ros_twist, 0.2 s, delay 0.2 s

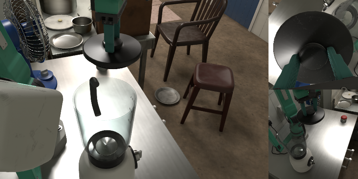R 229 -98 417, 1 0 -100, -53 -85 0, 51. Camera 58 -598 724, 32 68 -66, 92 -39 6

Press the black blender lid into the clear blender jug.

twist: {linear: {x: -0.076, y: -0.157, z: -0.013}, angular: {x: -0.02, y: -0.01, z: -0.69}}
gripper: {position: 0.041}
